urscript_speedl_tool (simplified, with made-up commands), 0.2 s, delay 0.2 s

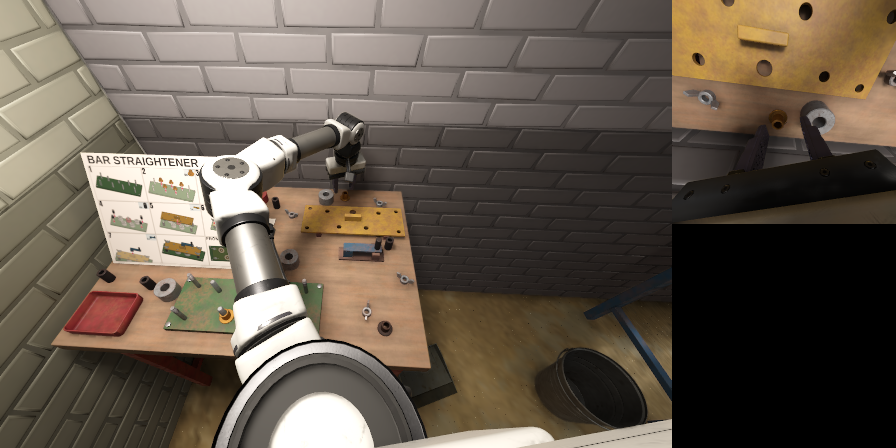R 25 556 637, -3 99 12, -95 0 -30, 45. Base. Camera 629, 0 76 65, 100 0 0

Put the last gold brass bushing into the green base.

speedl(in_tool([-0.002, -0.003, 0.008, 0.00, 0.00, 0.00]), a=5)
rq_move(152)
set_base([0.000, 0.000, 0.00])
